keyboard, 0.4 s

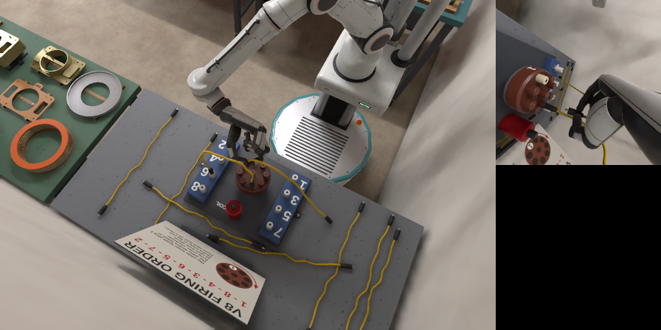R 0 906 357, 4 41 -91, 100 6 7, 1, tips 26 50 154, 26 81 156, 9 64 89, -15 61 79, -31 59 72. Base. Camera 1129, -1 93 37, 100 1 0

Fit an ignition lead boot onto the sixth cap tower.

> a30 f44 s10 q2 l3 x1
